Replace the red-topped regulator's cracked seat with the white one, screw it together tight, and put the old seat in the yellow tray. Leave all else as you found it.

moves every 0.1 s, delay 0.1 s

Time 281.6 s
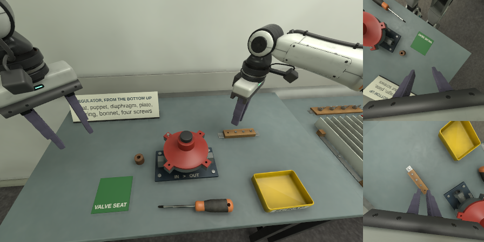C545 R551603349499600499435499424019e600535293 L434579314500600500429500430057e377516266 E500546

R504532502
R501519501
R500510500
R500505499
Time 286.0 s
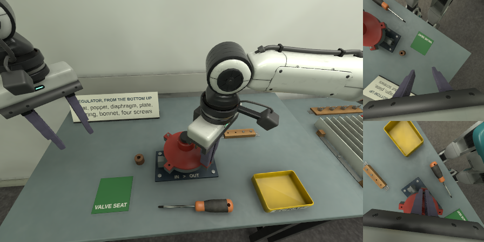C545 R518596307500600500435500424008e592532296 L434579314500600500429500430057e377516266 E500546

hold
R500500500500500500511
hold
hold
hold
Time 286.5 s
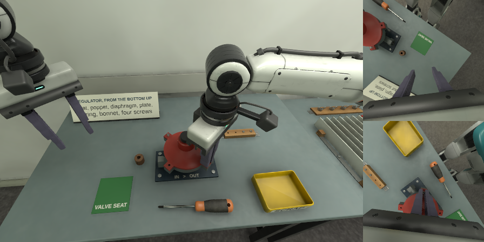C545 R518596307500600500435500424008e592532296 L434579314500600500429500430057e377516266 E500546

hold
hold
R500498500
R500489500
R501480501
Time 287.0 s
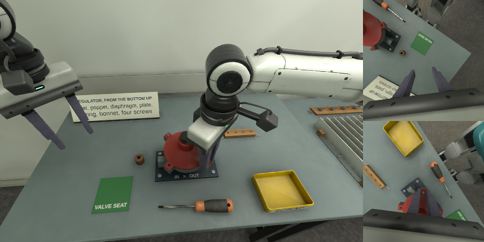C545 R518596307500600500435500424019e592532296 L434579314500600500429500430057e377516266 E500546

R504478504500501500500
R509482510500502500500
R519489519500509500500
R526494526500516500500
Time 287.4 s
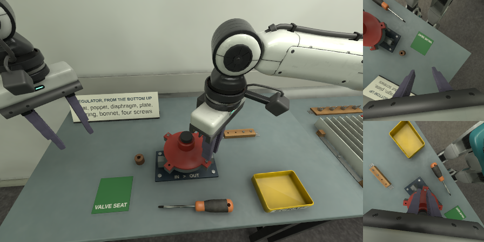C545 R520587309500600500434500425019e594528296 L434579314500600500429500430057e377516266 E500546

R527498528500523500500e516496491
R526500527500528499500
R524500525500531499500
R523500523500532500500
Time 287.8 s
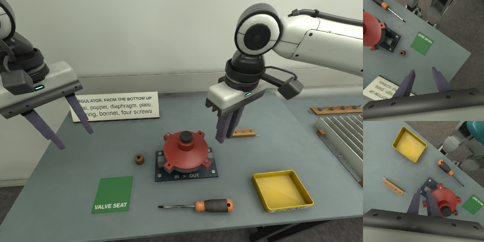C545 R531586320500600500413500450019e600527292 L434579314500600500429500430057e377516266 E500546

R522501522500532500500
R521501521501532500500
R520502521501532499500
R521504522500532499500e504498497
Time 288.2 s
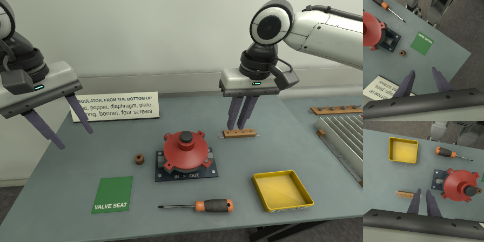C545 R541586330500600500400500498019e604528290 L434579314500600500429500430057e377516266 E500546

R522507522500531500500
R522510523501530500500
R523518524501527500500
R523525523500523500500
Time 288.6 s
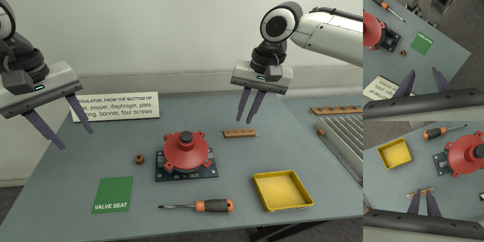C545 R551589340500600500410500544019e605529289 L434579314500600500429500430057e377516266 E500546

R519533520500515500500
R515539516501507500500
R509541510
R505539505e499513500
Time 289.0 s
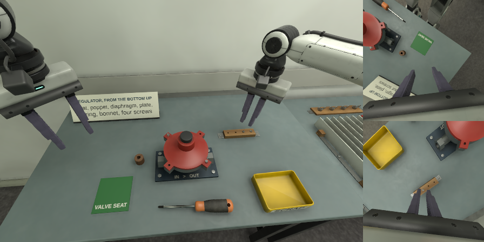C546 R559603349500600499424500565019e605535289 L434579314500600500429500430057e377516266 E500546

R502528503
R500515501
R500507500
R500503500500500499481
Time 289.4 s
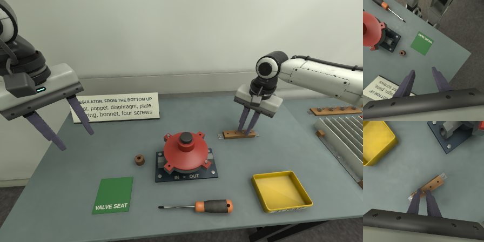C545 R561617350500600500424500565019e604541290 L434580314500600500429500430057e377516266 E500546

R500502500
hold
hold
hold
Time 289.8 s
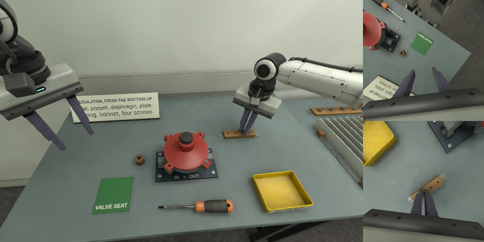C545 R561617351501600500424501565008e604541290 L434580314500600500429500430057e377516266 E500546

hold
R500493500
R500483499
R499469499
R497457498
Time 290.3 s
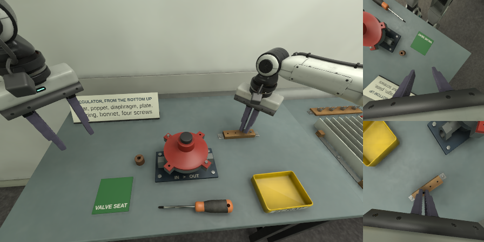C546 R561612350501600500424501565008e604540290 L434580314500600500429500430057e377516266 E500546

R490448494
R483445489e496473501
R473449482
R464457476
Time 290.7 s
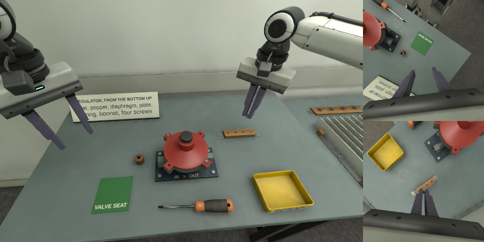C545 R555588347501600501424500565008e604529290 L434579314500600500429500430057e377515266 E500546

R457468472
R453478469
R450487466
R448494465e477491510
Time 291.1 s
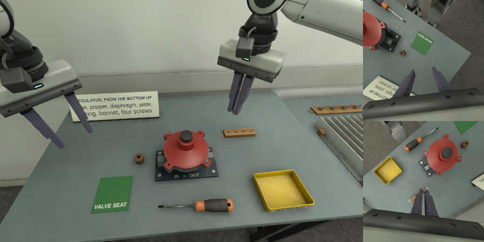C545 R536575334501600500424501565008e598522292 L434578314500600500429500430057e377516266 E500546

R448498465
R448500465
R448501466
R449503467
